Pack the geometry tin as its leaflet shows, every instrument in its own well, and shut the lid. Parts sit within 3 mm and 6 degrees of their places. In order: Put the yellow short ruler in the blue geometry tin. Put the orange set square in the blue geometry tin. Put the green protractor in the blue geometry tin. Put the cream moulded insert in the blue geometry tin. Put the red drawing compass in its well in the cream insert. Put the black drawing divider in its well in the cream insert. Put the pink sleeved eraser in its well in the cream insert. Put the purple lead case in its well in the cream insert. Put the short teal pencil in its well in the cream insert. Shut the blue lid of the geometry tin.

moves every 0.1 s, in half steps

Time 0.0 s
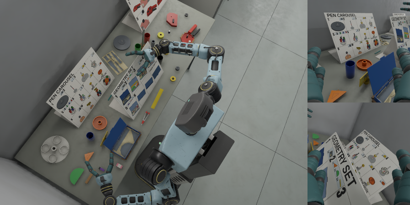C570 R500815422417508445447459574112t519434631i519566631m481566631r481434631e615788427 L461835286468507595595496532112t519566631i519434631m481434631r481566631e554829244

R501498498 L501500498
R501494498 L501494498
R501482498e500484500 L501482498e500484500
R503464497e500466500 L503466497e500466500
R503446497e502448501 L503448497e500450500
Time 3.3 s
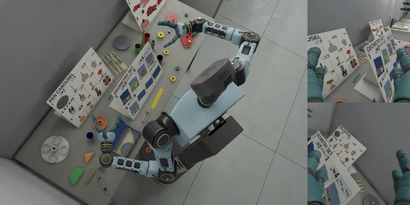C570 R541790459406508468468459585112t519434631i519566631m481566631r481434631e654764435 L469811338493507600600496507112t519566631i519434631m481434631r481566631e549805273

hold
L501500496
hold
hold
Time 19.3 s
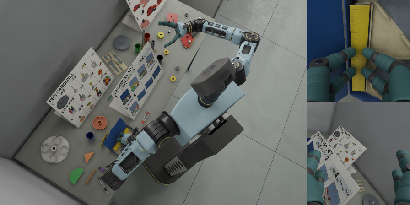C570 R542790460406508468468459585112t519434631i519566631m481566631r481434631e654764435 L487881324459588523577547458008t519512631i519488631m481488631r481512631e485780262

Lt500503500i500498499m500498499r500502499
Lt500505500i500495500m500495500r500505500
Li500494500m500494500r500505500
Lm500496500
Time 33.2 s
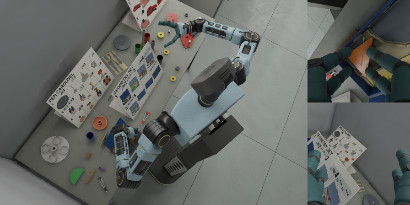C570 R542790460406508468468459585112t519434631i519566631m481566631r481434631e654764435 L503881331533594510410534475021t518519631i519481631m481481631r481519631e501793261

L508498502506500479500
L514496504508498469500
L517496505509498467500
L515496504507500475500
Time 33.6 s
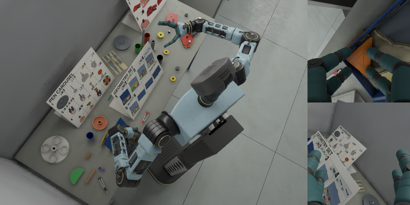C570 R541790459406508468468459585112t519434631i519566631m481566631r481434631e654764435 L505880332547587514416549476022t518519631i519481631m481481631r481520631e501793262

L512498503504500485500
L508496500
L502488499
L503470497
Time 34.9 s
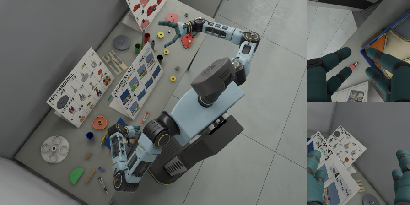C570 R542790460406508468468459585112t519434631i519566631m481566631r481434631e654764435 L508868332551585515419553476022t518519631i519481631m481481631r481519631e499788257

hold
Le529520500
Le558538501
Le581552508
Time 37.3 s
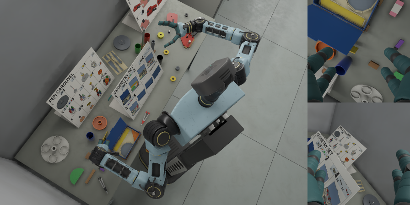C570 R542790459406508468468459585112t519434631i519566631m481566631r481434631e654764436 L462846299500597525499525403077t518547631i519453631m481453631r481546631e533794254

L388532417482420499500
L389538420482420497500
L389542420480420497500
L391546420481420495500
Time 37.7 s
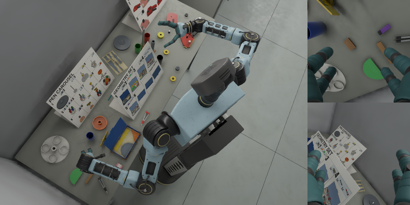C570 R541790459406508468468459585112t519434631i519566631m481566631r481434631e654764436 L446852287494599515537516409077t518547631i519453631m481453631r481546631e523797258

L393550423481420493500
L394552425484422489500
L397552428486424490500
L413544439488436491500
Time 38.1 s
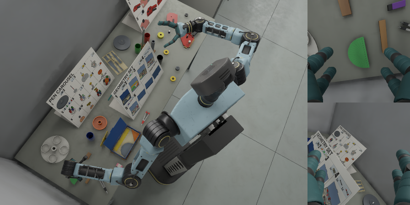C570 R541790459405508468468459585112t519434631i519566631m481566631r481434631e654764435 L426862273498600504577504437077t518547631i519453631m481453631r481546631e506798264

L434532453491450494500
L462518471493468496500
L483506485
L496500493498494501500
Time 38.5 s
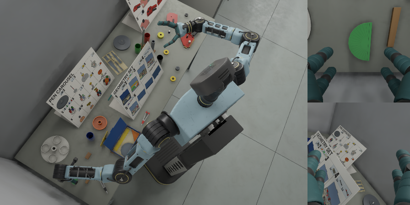C570 R541790459406508468468459585112t519434631i519566631m481566631r481434631e654763435 L420865268500600500587500452077t518547631i519453631m481453631r481546631e495796269

L501498498
hold
hold
hold
L506522502t500495500i500505500m500505500r500495500
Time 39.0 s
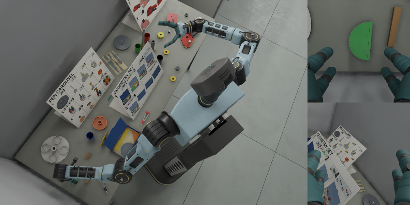C570 R541790459406508468468459585112t519434631i519566631m481566631r481434631e654764435 L419865268500600500588500452077t518547631i519453631m481453631r481546631e495796269

L509546505t500488500i500511500m500511500r500489500
L511570507i500511500m500511500
L509578506t500494499i500510499m500510499r500491499
L507570504t500498500i500503500m500503500r500497500
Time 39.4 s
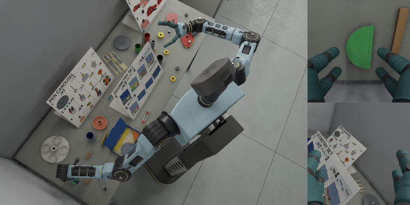C570 R541790459406508468468459585112t519434631i519566631m481566631r481434631e654764435 L421875269500600500588500452056t518535631i519464631m481464631r481536631e494797273

L504554501t500492499i500511499m500511499r500489499
L502534501t500500501i500500501m500499500r500501500
L502522499t500502500i500498500m500498500r500502500
Li500496500
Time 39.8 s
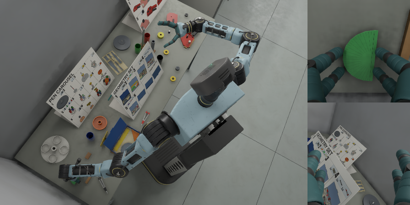C570 R541790459406508468468459585112t519434631i519566631m481566631r481434631e654763435 L421882270500600500588500452050t518534631i519467631m481467631r481533631e491797276

L502504499
hold
hold
Lt500494500i500506500m500506500r500494500
Lt500488500i500512500m500512500r500488500
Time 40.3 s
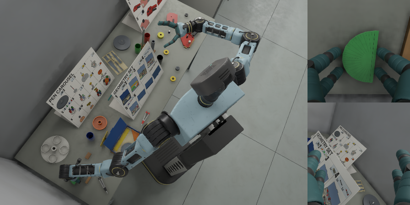C570 R541790459406508468468459585112t519434631i519566631m481566631r481434631e654764435 L421883270500600500588500452052t518534631i519466631m481466631r481534631e491797277

Lt500488500i500512500m500512500r500488500
Lt500499499i500503499m500503499r500497499
Lt500493498i500511497m500511497r500489497
Lt500493498i500512497m500512497r500488497
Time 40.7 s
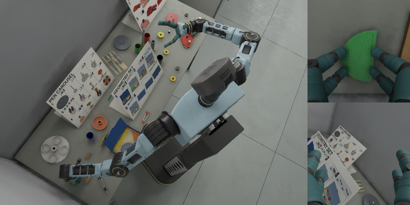C570 R542790460406508468468459585112t519434631i519566631m481566631r481434631e654764435 L421883270500600500588500452034t518525630i519475630m481475630r481525630e491797276

Lt500492498i500512497m500512497r500488497
Lt500491499i500514497m500514497r500486497
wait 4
L502510499
L502514499
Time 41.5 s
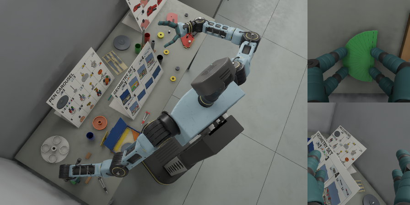C570 R542790460406508468468459585112t519434631i519566631m481566631r481434631e654764435 L421883270500600500588500452034t518525631i519475631m481475631r481525631e491797276

hold
L501512498
L501504498
L502490499
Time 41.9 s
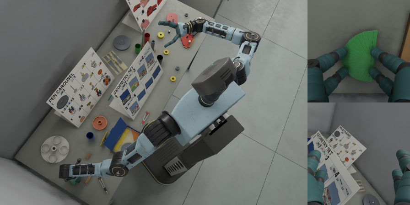C570 R542791460406508468468459585112t519434631i519566631m481566631r481434631e654764436 L421883270500600500588500452034t518525631i519475631m481475631r481525631e490797277

L508462502
L519432507
L550420522499502498500
L584426535495502495500e587524462
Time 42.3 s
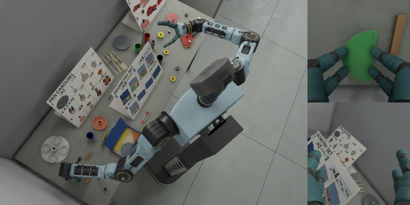C570 R541790459406508468468459585112t519434631i519566631m481566631r481434631e654764435 L423875271500600500587500452034t518525631i519475631m481475631r481525631e497799271

L605440547494500492500e596526468
L612448551494500492500e596522476
L614448552494500492500
L612444551496500491500
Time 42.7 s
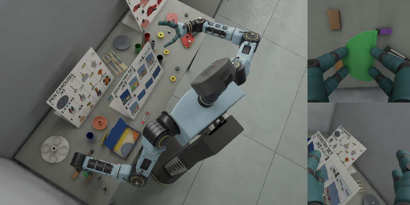C570 R542790460406508468468459585112t519434631i519566631m481566631r481434631e654764435 L441865279503600495587496451034t518525631i519475631m481475631r481525631e514802266

L611438549496500491500
L609434548498500491500
L609438548498500491500
L608448552498498491500e556492486
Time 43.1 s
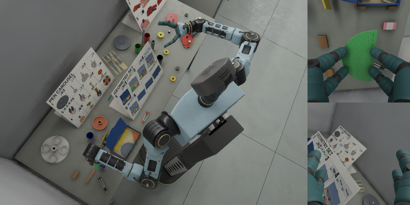C570 R541790459406508468468459585112t519434631i519566631m481566631r481434631e654764435 L458854288506600493587492451034t518525631i519475631m481475631r481525631e527803264

L608476559497498489500e548488484
L609508565497500489500e544492491
L604540566497500487500
L598560566497500487500
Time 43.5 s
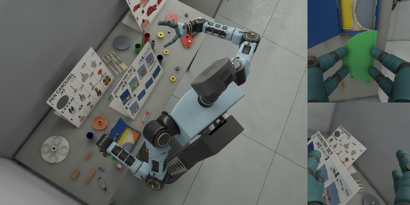C570 R542790460406508468468459585112t519434631i519566631m481566631r481434631e654764436 L478855299512599491586485452034t518525631i519475631m481475631r481525631e535801262

L586574563499498489500
L577578558498500491500
L562572548500500492500
L546556535
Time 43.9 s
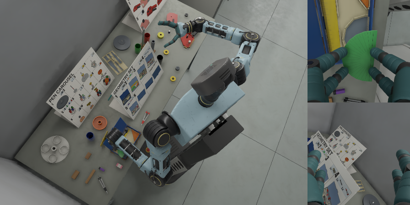C570 R542790460406508468468459585112t519434631i519566631m481566631r481434631e654764435 L490867309517598489586480452034t518525631i519475631m481475631r481525631e540804267

L528534520501500496500
hold
hold
L501502498
hold
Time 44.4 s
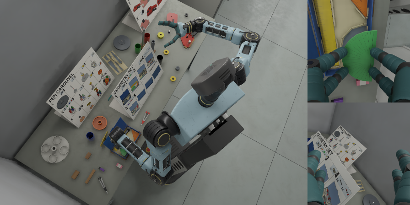C570 R542790460406508468468459585112t519434631i519566631m481566631r481434631e654764435 L493870311518598490585479452034t518525631i519475631m481475631r481525631e541804268

hold
L494520500502498501500
L489538501
L489550501
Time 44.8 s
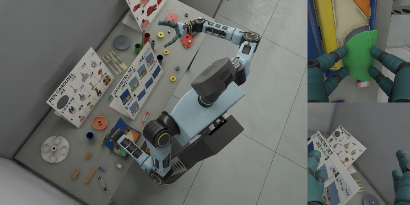C570 R542790460406508468468459585112t519434631i519566631m481566631r481434631e654764435 L492873312518598490586480453034t518525631i519475631m481475631r481525631e540805269

L494546500
L498536499500500500500
L500526500
hold
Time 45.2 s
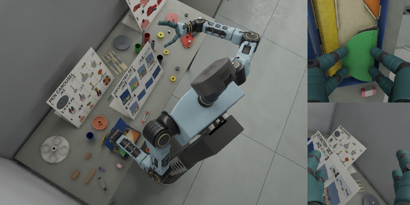C570 R542790460406508468468459585112t519434631i519566631m481566631r481434631e654764435 L491880312518598490586479453034t518525631i519475631m481475631r481525631e539806271

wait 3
Lt500492498i500512497m500512497r500488497
Lt500497499i500506499m500506499r500495499
Lt500503500i500498500m500498500r500502500
Lt500505500i500495500m500495500r500505500
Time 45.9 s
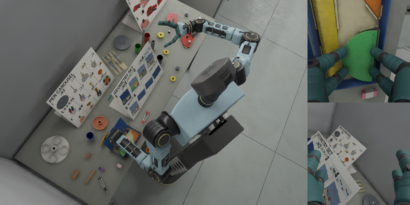C570 R542790460406508468468459585112t519434631i519566631m481566631r481434631e654764435 L491881312518598490586479453034t518525631i519475631m481475631r481525631e539807271

Lt500506500i500494500m500494500r500506500
Lt500503500i500496500m500496500r500504500
hold
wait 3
L503500497497500495500
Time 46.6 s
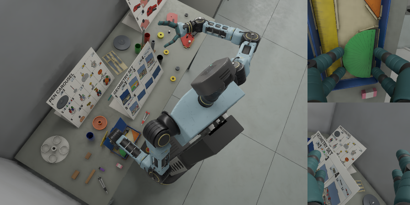C570 R542790460406508468468459585112t519434631i519566631m481566631r481434631e654764435 L491881312518598490586479453044t518530631i519470631m481470631r481530631e539806271

L505498495493498488500
L508498494489498480500
L508496494487498478500
L508496492491500481500
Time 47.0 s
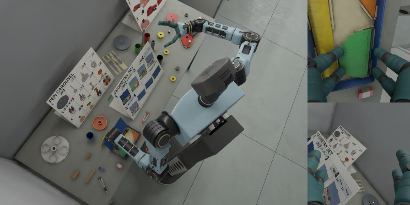C570 R542790460406508468468459585112t519434631i519566631m481566631r481434631e654764435 L492880311525596486584471455044t518530631i519470631m481470631r481530631e535808273

L505496495495500488500
L503494497
L503486497
L503472497
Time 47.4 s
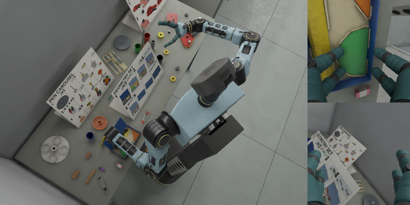C570 R542790460406508468468459585112t519434631i519566631m481566631r481434631e654764435 L493879311532593483582464456044t518530631i519470631m481470631r481530631e534809274

L505454495
L508444494
L510444492
L510458492
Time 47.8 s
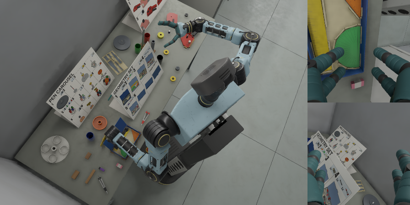C570 R542790460406508468468459585112t519434631i519566631m481566631r481434631e654764435 L494871310531594484582465456044t518530631i519470631m481470631r481530631e536807272

hold
L503490497
hold
hold
